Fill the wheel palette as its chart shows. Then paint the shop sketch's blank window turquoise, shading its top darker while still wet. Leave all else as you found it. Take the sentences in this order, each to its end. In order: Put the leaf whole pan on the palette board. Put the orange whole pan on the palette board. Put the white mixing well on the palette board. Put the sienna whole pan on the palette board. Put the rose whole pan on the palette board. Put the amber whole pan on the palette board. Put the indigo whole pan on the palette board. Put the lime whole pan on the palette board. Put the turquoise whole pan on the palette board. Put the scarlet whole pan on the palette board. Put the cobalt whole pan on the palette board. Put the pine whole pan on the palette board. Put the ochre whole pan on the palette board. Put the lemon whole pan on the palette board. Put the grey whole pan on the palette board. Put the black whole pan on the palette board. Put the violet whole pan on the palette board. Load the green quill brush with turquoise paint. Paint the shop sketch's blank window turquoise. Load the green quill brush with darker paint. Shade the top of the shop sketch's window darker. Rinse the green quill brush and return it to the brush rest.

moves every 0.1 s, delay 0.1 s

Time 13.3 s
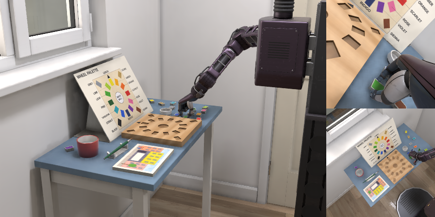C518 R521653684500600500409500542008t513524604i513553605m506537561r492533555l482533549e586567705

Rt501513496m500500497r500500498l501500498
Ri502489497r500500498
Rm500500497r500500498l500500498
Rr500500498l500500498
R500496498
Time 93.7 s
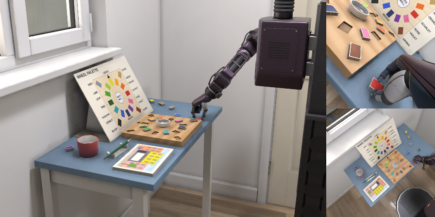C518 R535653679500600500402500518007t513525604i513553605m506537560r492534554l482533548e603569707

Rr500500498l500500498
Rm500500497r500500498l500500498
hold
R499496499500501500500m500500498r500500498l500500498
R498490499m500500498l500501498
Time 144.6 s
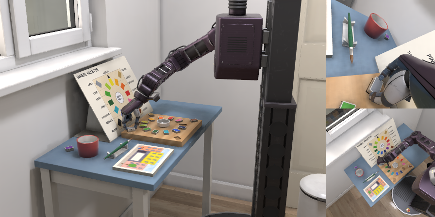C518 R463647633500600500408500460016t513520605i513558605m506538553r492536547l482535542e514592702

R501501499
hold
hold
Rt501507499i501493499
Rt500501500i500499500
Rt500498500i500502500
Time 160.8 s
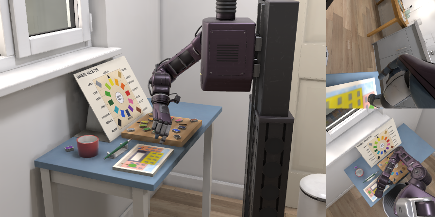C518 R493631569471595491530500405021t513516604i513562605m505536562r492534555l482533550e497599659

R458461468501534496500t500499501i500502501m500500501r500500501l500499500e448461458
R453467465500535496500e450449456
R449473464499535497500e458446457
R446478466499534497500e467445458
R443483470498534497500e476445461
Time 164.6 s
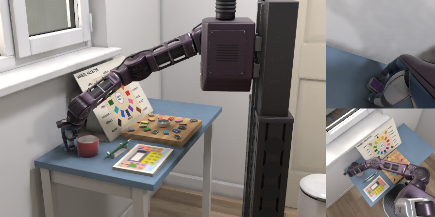C518 R408653598500600500439500579020t513517605i513562606m505536563r492534556l482532550e473581615

Rt500507500i500493500
Rt500505500i500494500r500500499
Rt500508498i500492498m500500499l501501499
Rt500505500i500493500m500500499l501500500
Ri500495500m500501500
Rt500499500i500500499
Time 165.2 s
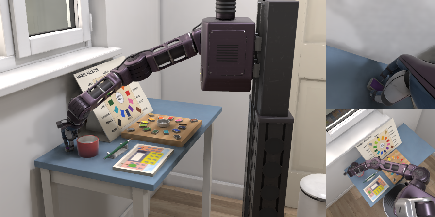C518 R408653598500600500439500579009t513524604i513555605m505536562r492534555l482533549e473581615

Rt500505498i500496498m500500499r500500499l500500499
Rt501510497i502492497m500500497r500500497l500500498
Rt501511497i502491498
Rt501511497i502490497m500500497l501500498
Rm500500497r500500498l501501498
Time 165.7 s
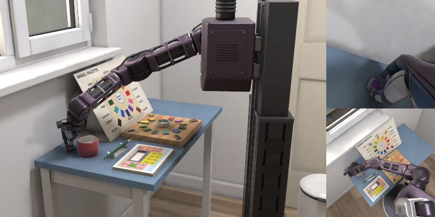C518 R408653598500600500439500579007t513525604i514553605m505537560r492534553l482533548e473581615

Ri501489497r500500498
Rm500500497r500500498l500500498
hold
R500496498i501490497m500500498r500500498l500500498
R499489495500499500500m500500498r500500498
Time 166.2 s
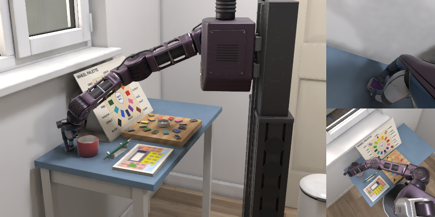C518 R408653598500600500439500579007t513525604i514553605m505537556r492534550l482533545e473581615

R497478492499493499500
R497466490498484498500
R500454494497477498500m500501498r500501499l500501499
R509443502497474498500e495453555
R520442515498473497500e500440560
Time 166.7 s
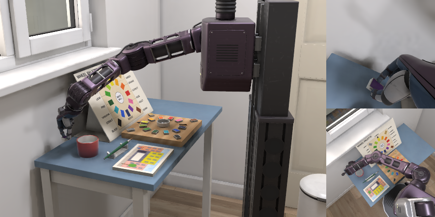C518 R407638595502600498423503563008t513525604i513553605m506538553r492534548l482534543e471573624

R533451528498473496500e512444568
R543463538498473496500r499501499l500501500
R549474544498473496500
R551483546499473497500
R553490544500472497500
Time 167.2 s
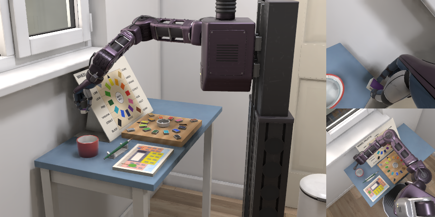C518 R425618612508600498403508522008t513525604i513553605m506538552r491535547l482535543e478550658

R555495541500471497500
R558499539500471497500
R561503537500470498500
R562506534500470499500
R563509530499469500500
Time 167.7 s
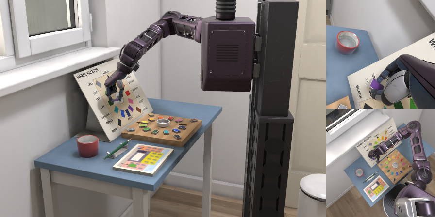C518 R449616631510599502403510478008t513525604i513553605m506538552r491535547l482535543e506549686

R565512527499469500500
R565515523499469500500
R565518520499468500500
R565521518499467501500
R565524515498467501500
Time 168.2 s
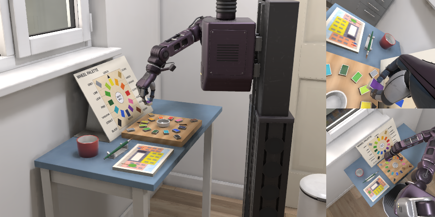C518 R484623645506600506431509428008t513525604i513553605m506538552r491535547l482535543e542555697

R563527512498467501500
R559530509497466501500e531495495
R550531506497466500500e508492499
R539531502497466500500e486493504
R525528499497468500500
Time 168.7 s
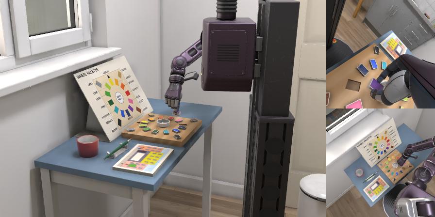C518 R510636651500600504476504403008t513525604i513553605m506538552r491535547l482535543e563556695

R514523496497473499500
R506515496498482499500
R502507497499491499500
hold
hold
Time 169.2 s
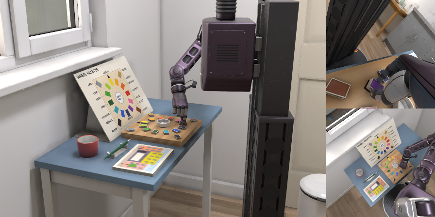C518 R517645650500600499515500401008t513525604i513553605m506538552r491535547l482535543e552557697

hold
hold
hold
hold
R499500500
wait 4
R500501498501502500500
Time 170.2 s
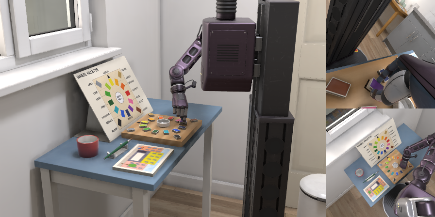C518 R517645650500600500515500401008t513525604i513553605m506538552r491535547l482535543e552557697

R500502498500503500500
R500504498500503500500
R500505499
R500506499
hold
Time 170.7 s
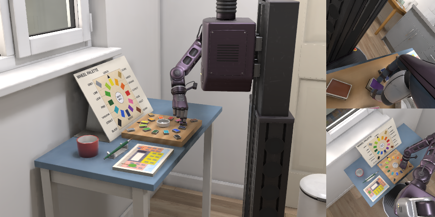C518 R517647650500600500511500401008t513525604i513553605m506538552r491535547l482535543e551557697

R500499499
R500498499
hold
hold
hold
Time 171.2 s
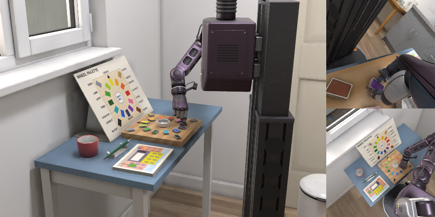C518 R517647650500600500511500401008t513525604i513553605m506538552r491535547l482535543e551557697

hold
Rt502509498i501491497r500501500
Rt501504499i500496499
Rt500499500i500501500r500499500
Rt499498500i500503500r500499500
Rt500496500i501505500
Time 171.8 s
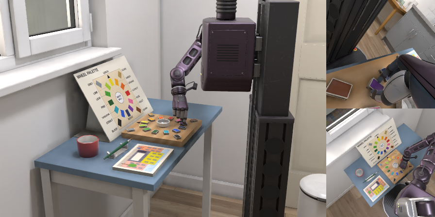C518 R517647650500600500511500401010t513524604i513554605m506538552r491535547l482535543e551557697

Rt500496500i500504500
Ri500504500m500499502r500500501l500500501
Rt500498500m500499505r500499503l500498502
Rt500498500l501497503
Rm500500505r500499505l501499504
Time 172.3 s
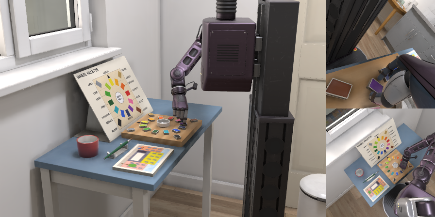C518 R517647650500600500511500401016t513519604i513560605m506537555r491534549l482534545e551557697

R500499499m500500505r500500504l500500503
R500494499i499501500l500500502
R499488499m500500503r500500502l500500501
R497484494500499500500r500500502l500500501
R495484487500498500500l500500501
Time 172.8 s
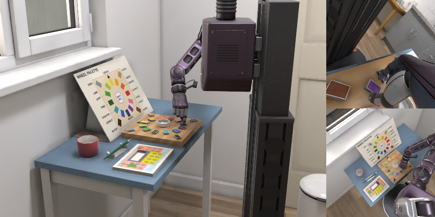C518 R517645649500600500511500401018t513518604i513561605m506537561r492534554l482533548e553556697

R489484474500491500500l500500501
R484485461500482500500
R482487457500479500500l501500501
R484491462500481500500
R490494475500488500500
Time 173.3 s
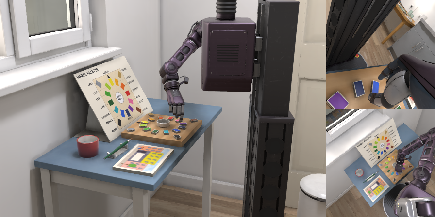C518 R511637634500600500534500406018t513518604i512561605m506537562r491534555l482533550e541559697

R496497488
hold
hold
hold
hold
Rt500495501i501506501m499500505
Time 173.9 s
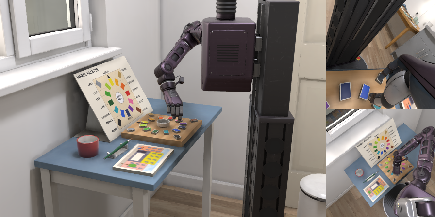C518 R509636630500600500540500409018t513518604i512561605m506537562r492534556l482533550e532560696

Rt500486502i502515502m498506524
Rt500477500i504522500m497529539
Rt500477498i505522498m499549536
Rt500484497i505514497m501545519
Rm503526503
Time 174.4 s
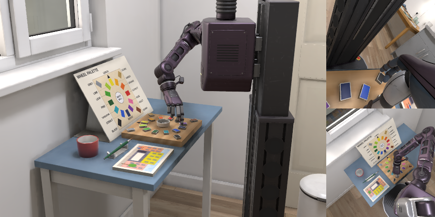C518 R509636630500600500540500408072t513494605i517586605m503572605r492534556l482533550e532560696

Rm502511499
Ri501501500
hold
hold
hold
R496499496500499500500t500513501i500492501m500491500
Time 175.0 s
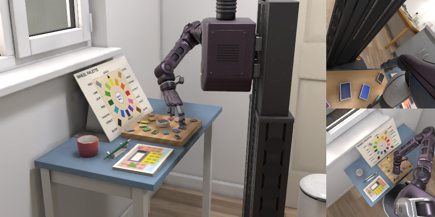C518 R509636630500600500540500408081t513489603i520590604m505590605r492534556l482533550e532560696

R491498494500498500500t500517501i500488501m500487500
R484499490500494500500t500515501i500487501m500487501
R478501486500490499500t500513500i500488500m500488500
R470503481501487499500t500514500i500488500m500488500
R465504478501487500500t500514500i500489500m500488500
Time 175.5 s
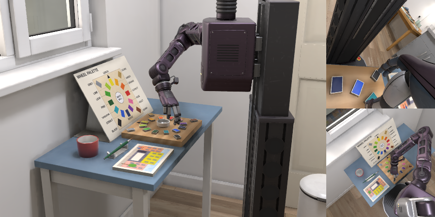C518 R504636626500600500547500412055t513507604i520575606m505575606r492534556l482533550e523562693

R463505477500487500500t500511500i500488500m500488500
R463506477500487500500t500503500i500490500m500490500
R462507477500487500500t500502500i500494500m500495500
R463507477501487500500i500499500m500499500
R463506476501487500500t500507499i500497499m500498499r500500499l500500499
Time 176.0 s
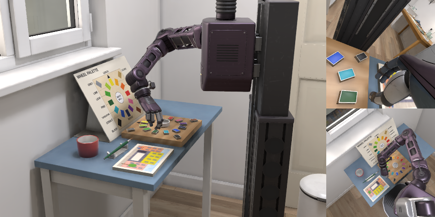C518 R486639615501600500566500425025t513520605i520558606m505558605r492534556l482533550e499567680

R462506476501487500500t500501500r501500500l499500500
R463507477500487500500t500505499i500496499m500496499r500500499l500500499
R464507477500487500500t500498500i500501500m500500501r500500501l500500501e470505458
R467506478501487500500e471499456
R469505480501487501500i500502501e474494456
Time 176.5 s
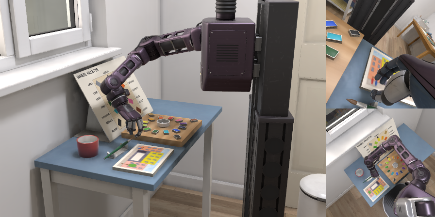C518 R467643604502600501581499442018t513525604i520555605m505556605r492534555l482533549e482571661

R477504485501489501500e480493463
R484503490500492501500e486493472
R492501494500495501500
hold
hold
